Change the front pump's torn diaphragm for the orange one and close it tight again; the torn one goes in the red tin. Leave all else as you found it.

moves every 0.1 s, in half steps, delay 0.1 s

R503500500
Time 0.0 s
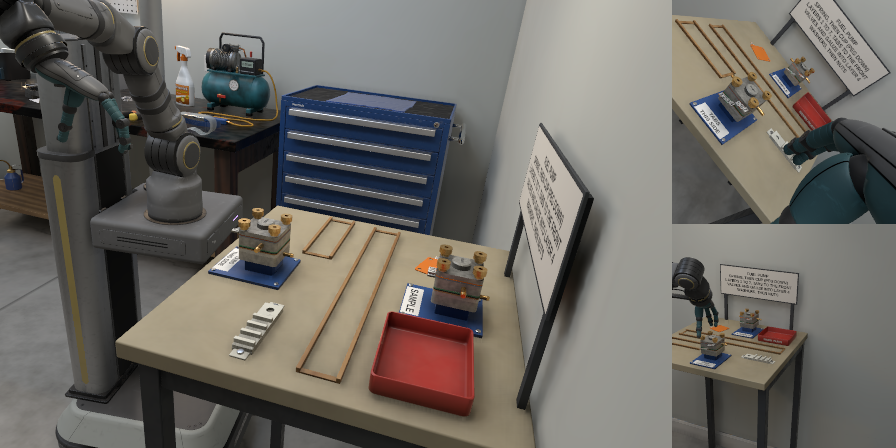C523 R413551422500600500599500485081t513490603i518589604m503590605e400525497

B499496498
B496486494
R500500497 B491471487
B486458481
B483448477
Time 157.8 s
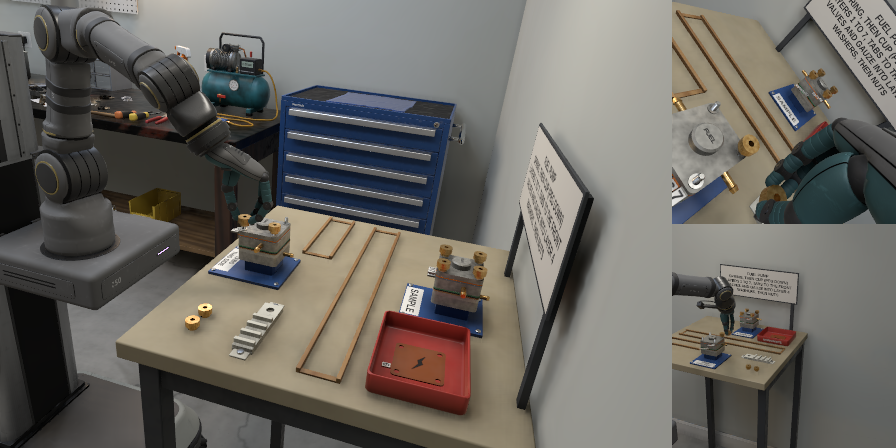C523 R472574421500600499600500497011t513525604i517548605m503550605e385518468

R564516599500476500500
R548528573500482500500
R527526543
hold
R504506507501498499500
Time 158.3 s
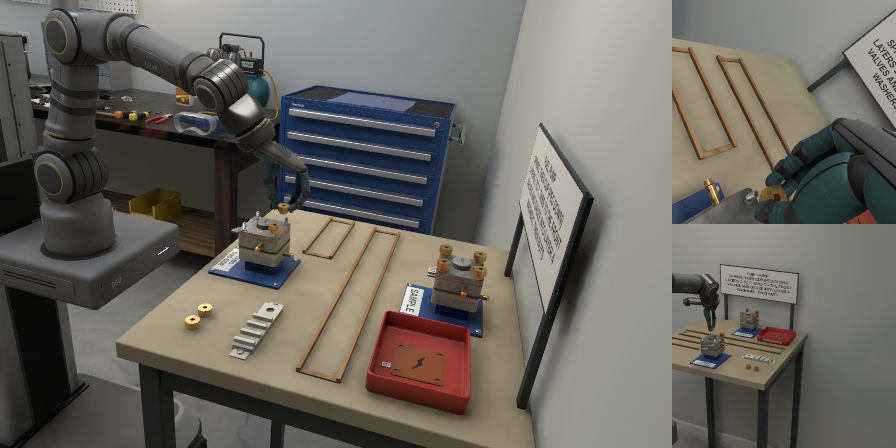C523 R484576440500600499599501513011t513525604i517548605m503550605e389519469

hold
Rt500511497
hold
R501502499
R504506499
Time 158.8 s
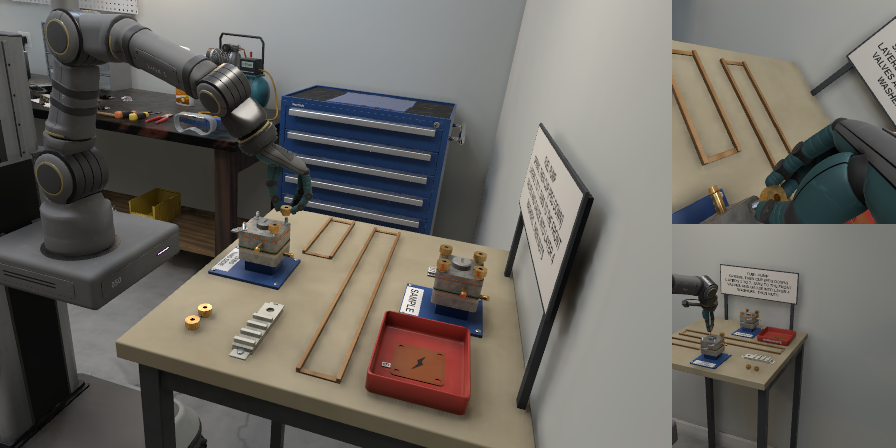C523 R484577441500600500599500514011t512525604i517548605m503550605e390519469

R506510500
R504514502
R501514501
R500514500
R501512499500520500500
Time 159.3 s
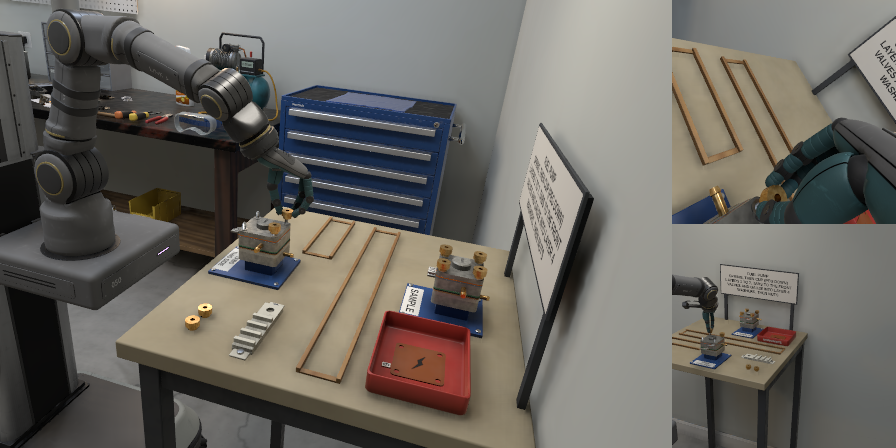C523 R485579441500600500599500514011t512525604i517548605m503550605e390519469

R503508497501554501500
R503504497501588501500
R503504497500608500500
R503502497499616499500
R503502494499622499500i500494498
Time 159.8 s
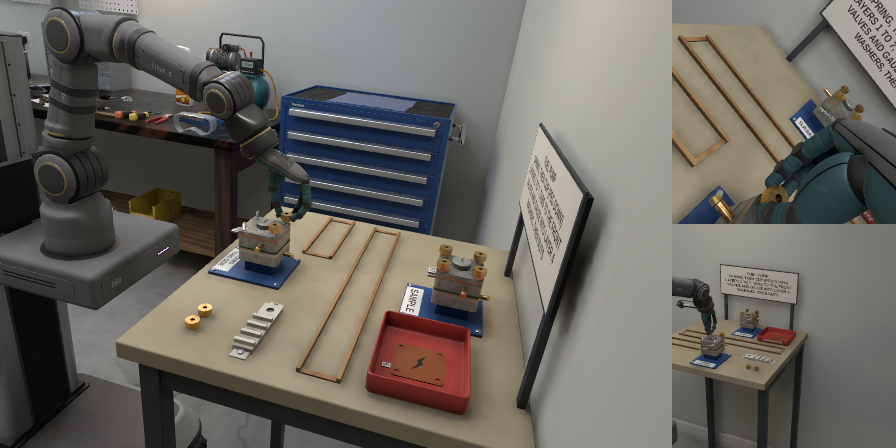C523 R485580441499600501597501478011t511525604i517547605m503551605e388518471

R503502494499632499500
R502500493497626497500
R500500494496592498500
R500500494496552498500
R500502497
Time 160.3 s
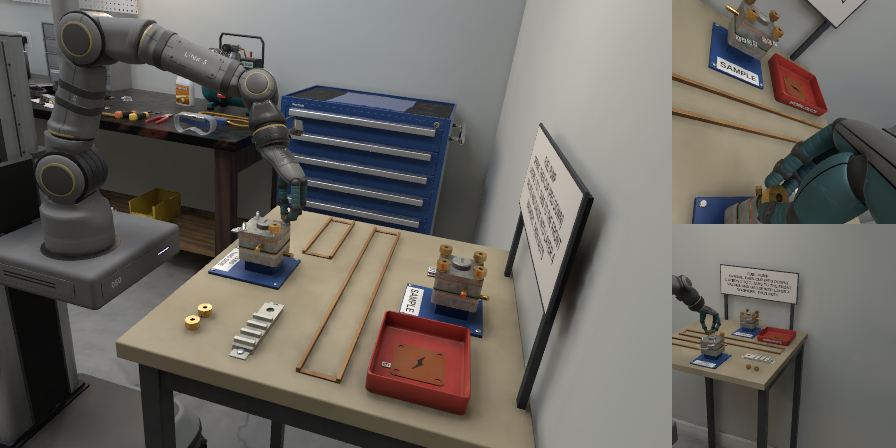C523 R485580440500600501552501414011t510526604i518547605m503551605e393520474

hold
Rt503511497
hold
Rt503510497i500495498m501495498
Rt501504499i500498499m500498499
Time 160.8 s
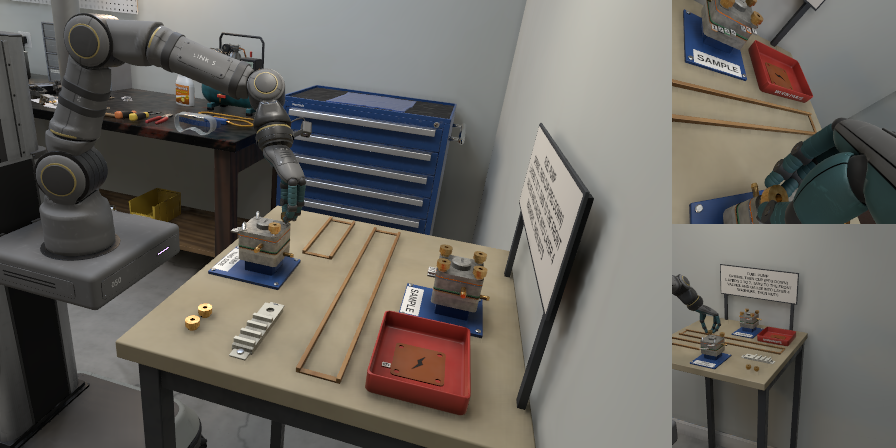C523 R485580440500600500543500410011t511525604i518547605m503551605e395520474

R499500499t499500500i500501500m500501500
Rt499499500
Rt500498500i500502500m500502500
R500498497t500498500i500502500m500502500
R500496497t500495500i500505500m500505500
R495478489500494500500t501491500i499514500m500510500
R485460473500486500500t502492500i500513500
R463458438500470500500t502496500i500509500
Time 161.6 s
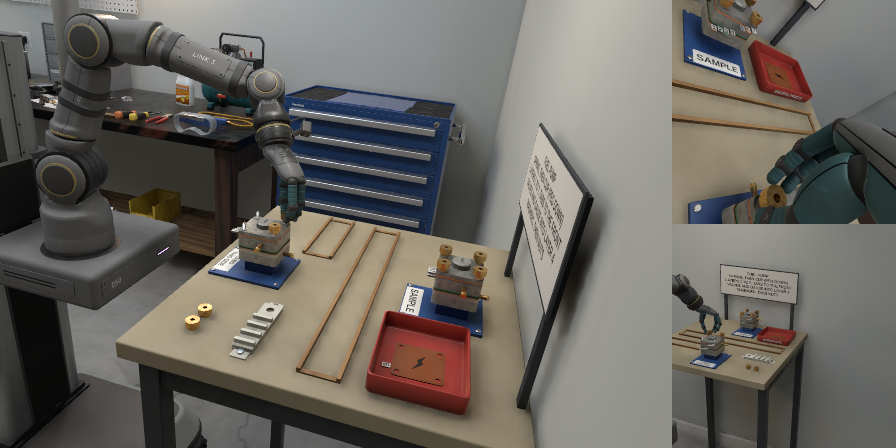C523 R485580440500600500544500410023t511520604i518554605m503557606e395520474

R440472400500454500500t501499500
R421488371500442500500
R411496355500436500500m501500500
R408506352500436500500
R411518352499436499500
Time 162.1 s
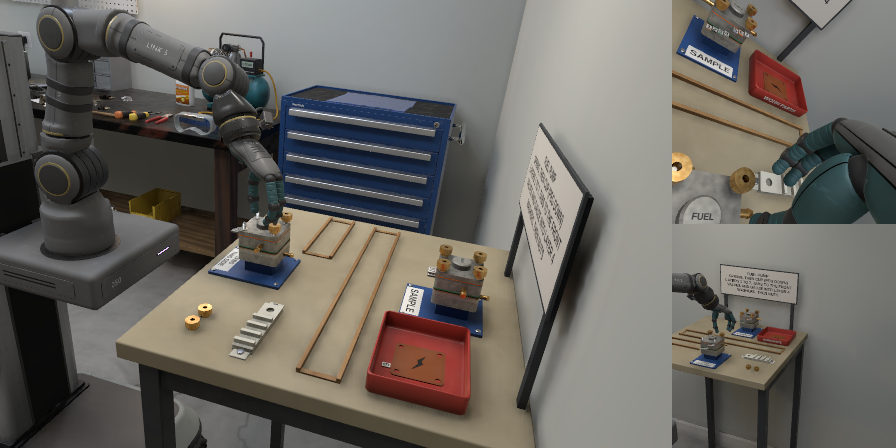C523 R474575422500600501568501427035t512515604i518563605m503563606e384518471

R425554375499434499500
R444594404499434499500
R466616441499444499500
R484616469497458497500
R493584487
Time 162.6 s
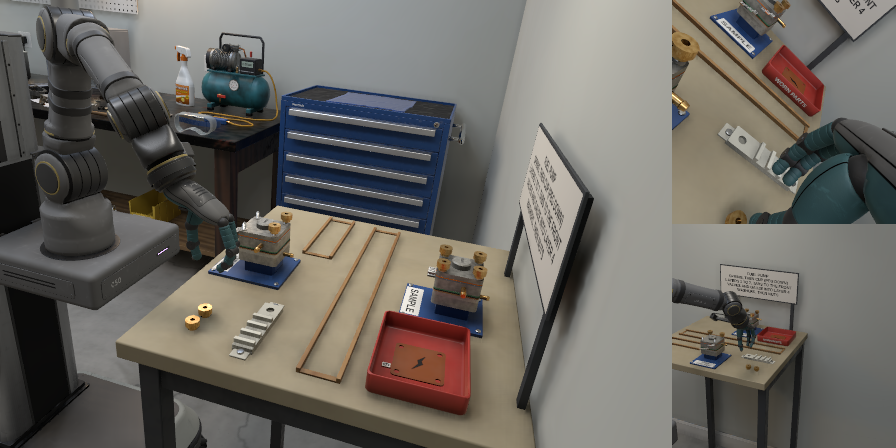C523 R460587399499600501592501462035t512515604i518563605m504563606e388519465

R499548496499488499500
hold
hold
hold
hold
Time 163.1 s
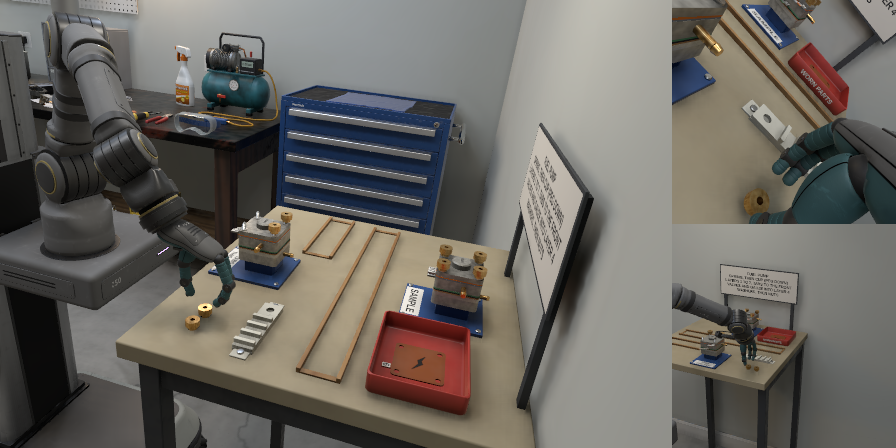C523 R459597398500600500596500472035t512515604i518563605m504563606e392521461

R500512500t500505500i500495500m500495500
R500522500
R500532500t500505500i500494500m500494500
R500530500t500504500i500494500m500494500
R500522500t500504500i500494500m500494500
Rt500504500i500494500m500494500
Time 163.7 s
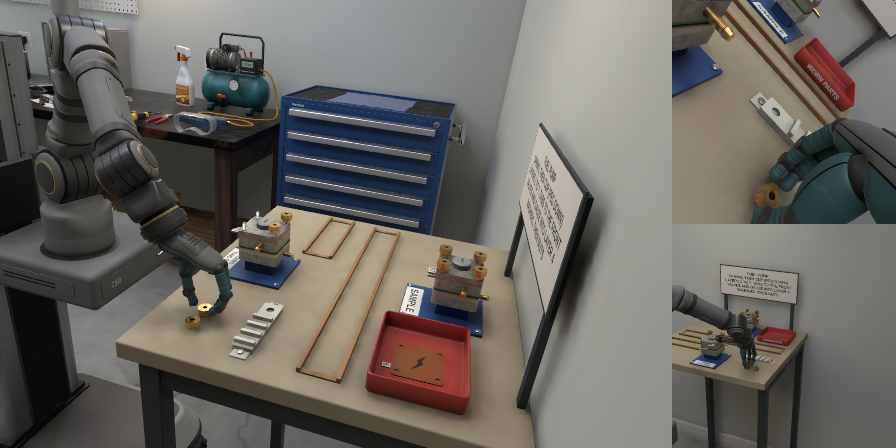C523 R459602398500600500596500472022t512521605i518556606m504556606e393521460

Rt500504500i500494500m500494500
Rt500504500i500494500m500494500
Rt501500500i500494500m500499500
Rt500503499i500498499m500498499
Rt501508498i500497498m500498498
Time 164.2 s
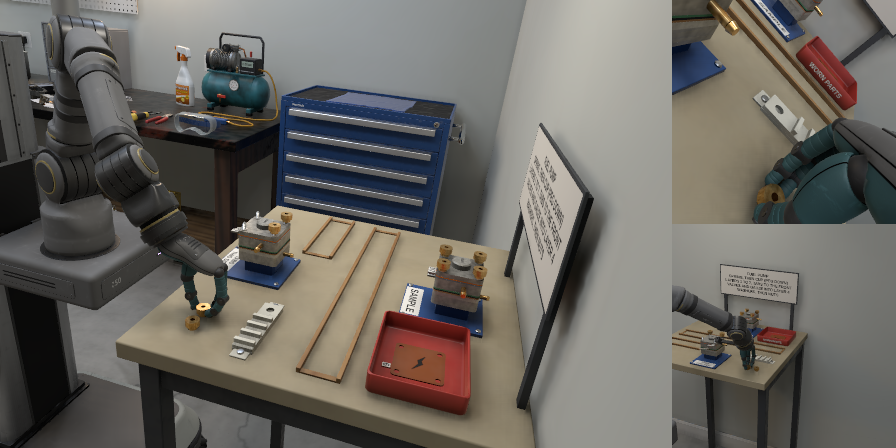C523 R459603398500600500596500472014t513523605i518549606m504550606e393521460

R501498499t501512496i499495497m500496498
R501484499t501510498i499496499m500497499
R501462499499498501500i499495499
R503426500499490501500
R503394503500482500500t500507498i500494498
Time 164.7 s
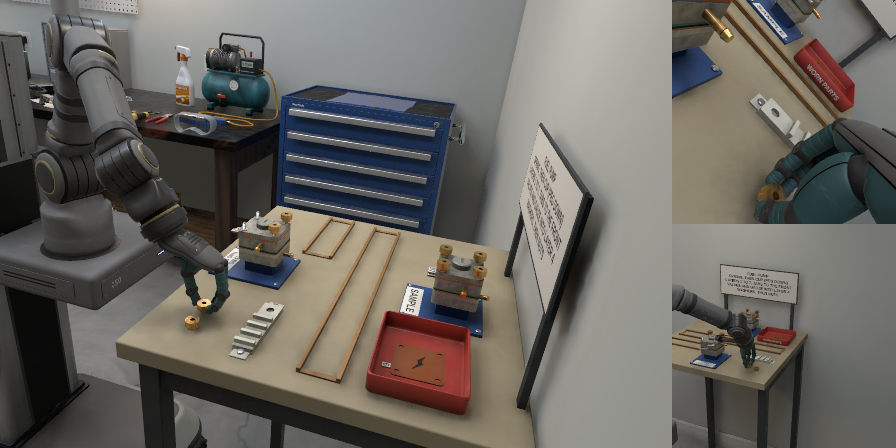C523 R459600398500600500596500472013t513525604i517550606m504551606e393521460

R504372518500472500500
R509368541500468500500
R518390580500464500500
R527424612500464500500t500509497m500496498
R532458638501464501500t500511497
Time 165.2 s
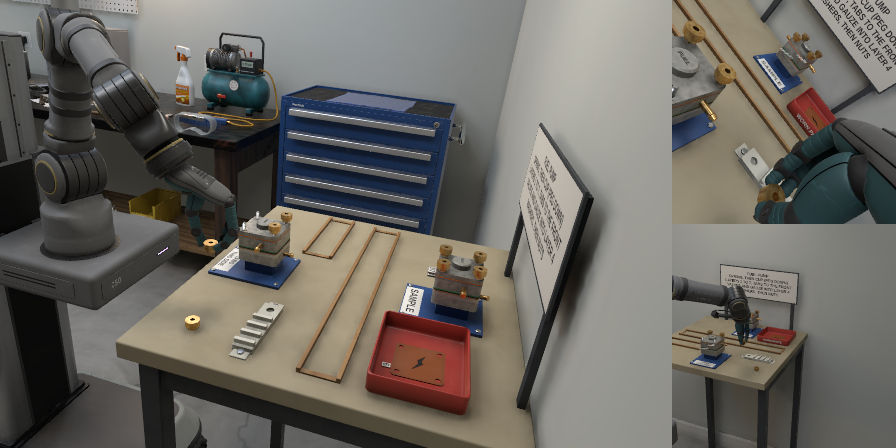C523 R461577405500600499600500491013t513524604i518549605m504550606e387519464

R534484645501464501500t500512497i499494498
R530508624501470501500
R522526592500478500500
R513526554t501511497m500495498
R506518527t501509498i500494498m500496498
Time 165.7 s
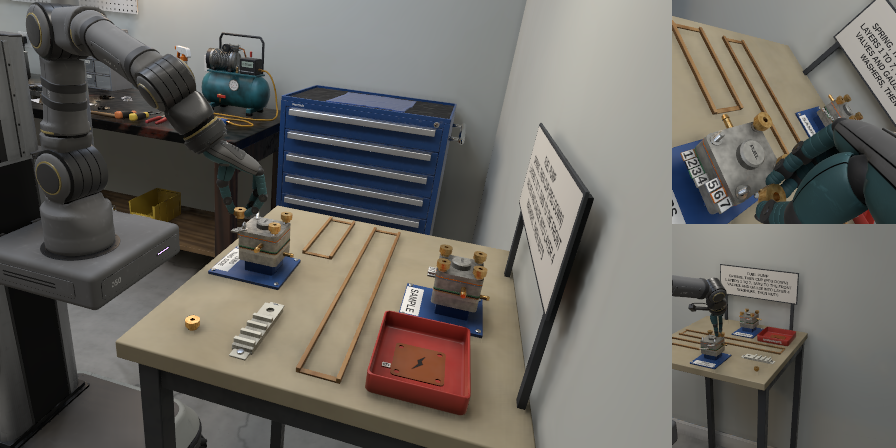C523 R467575428500600499599500511012t512525604i517549605m503550606e380517470

Rt500507498i500495498
hold
Rt500508498
R501500499i500496499m500497499
hold
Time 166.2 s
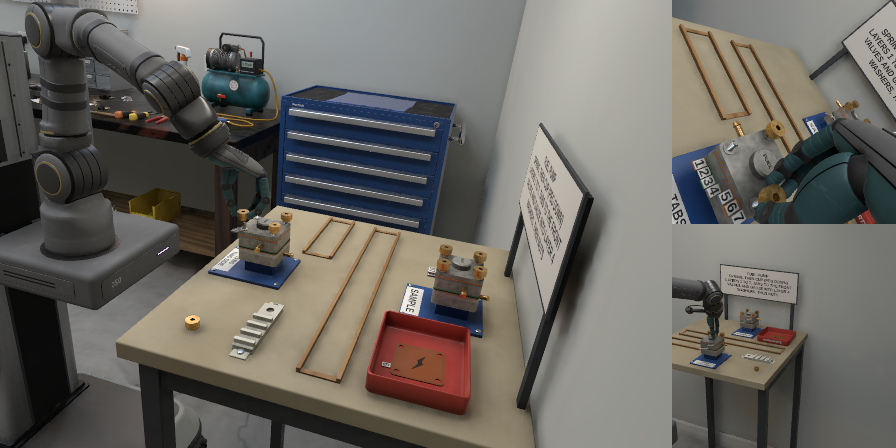C523 R467577431500600499599500513012t512524604i518549605m503550605e380517471

hold
R502500496
hold
hold
hold
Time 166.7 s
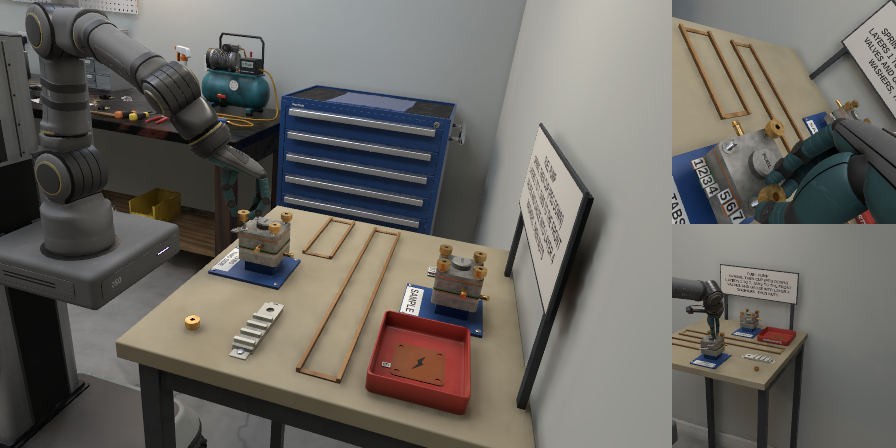C523 R468577431500600499599500513012t512524604i518549606m503550605e380517471

hold
R503502500508498500500t500509498i500495498
R504504499516498502500
R504510499516498502500
R501512499t501510497i499495498
R500514500m501496498
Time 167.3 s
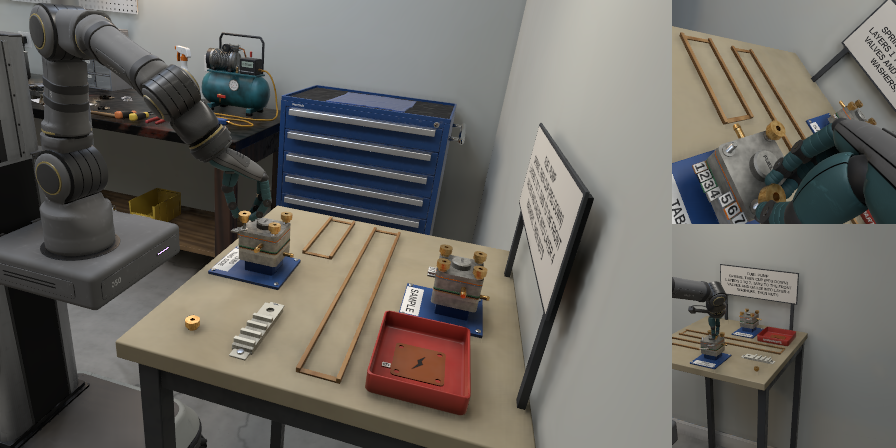C523 R468578431499600505599500514012t512525605i518549605m503550605e382518470

R500512500501508499500
R501510499500544500500i499494498
R501508499501584501500
R501502499500610500500t501511497
R501500499500618500500
